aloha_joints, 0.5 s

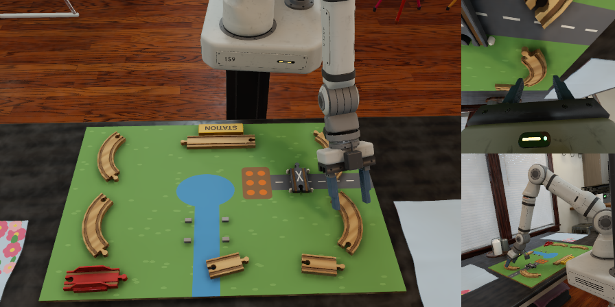R joints -27 44 116 13 -20 -7, 606 258 51, 59 21 -78, -34 94 0, 60. Torso joints 509. Camera 1204 45 828, -68 -6 -74, -8 100 0
[-0.470, 0.769, 2.032, 0.235, -0.342, -0.126, 0.55, 0.509]

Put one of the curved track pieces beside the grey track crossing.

[-0.472, 0.795, 2.027, 0.212, -0.371, -0.110, 0.55, 0.509]
